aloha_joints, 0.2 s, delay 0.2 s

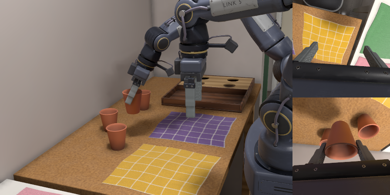R joints -17 42 11 88 -46 39 36, 580 -7 152, 44 14 -89, -30 95 0, 69. L joints -23 -14 -13 120 -23 79 23, 280 256 245, 0 -1 -100, -12 99 -1, 110. Torso joints 481. Base. Camera 59 1080 550, 37 -87 -32, -93 -38 -5
[-0.408, -0.243, -0.223, 2.090, -0.399, 1.374, 0.407, 1.00, -0.300, 0.727, 0.195, 1.541, -0.801, 0.684, 0.623, 0.63, 0.481, 0.000, 0.000, 0.000]

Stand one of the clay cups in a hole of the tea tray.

[-0.408, -0.243, -0.222, 2.089, -0.400, 1.375, 0.408, 1.00, -0.194, 0.576, 0.105, 1.697, -0.799, 0.618, 0.663, 0.53, 0.481, 0.000, 0.000, -0.001]
